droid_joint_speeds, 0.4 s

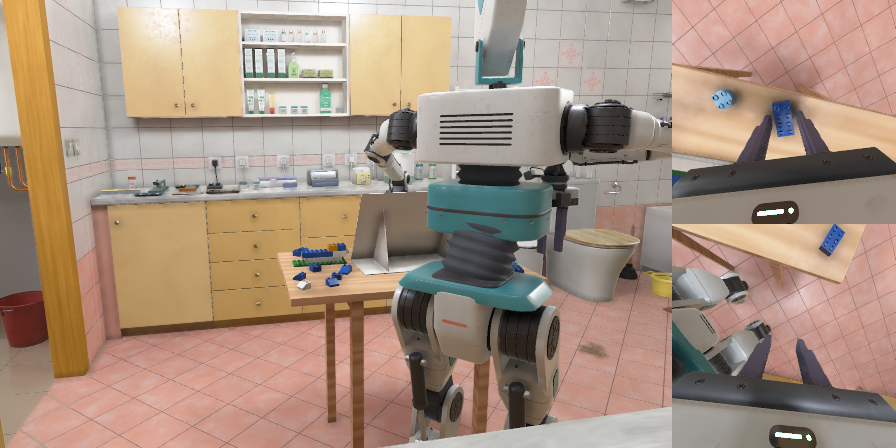R joints 82 33 -99 137 -104 86 49, 259 -100 145, 0 0 -100, 83 -56 0, 46. L joints 76 48 -111 39 109 -63 59, 527 527 21, 0 0 -100, 94 -34 0, 46. Torso joints 385. Base. Camera -1121 -418 475, 78 60 -19, 61 -79 -1

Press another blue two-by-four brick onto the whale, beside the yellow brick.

[0.00, 0.00, 0.00, 0.00, 0.00, 0.00, 0.00, 0.64, -0.01, -0.01, 0.00, -0.01, -0.01, 0.01, 0.00, 0.64, 0.000, 0.000, 0.000, 0.000]
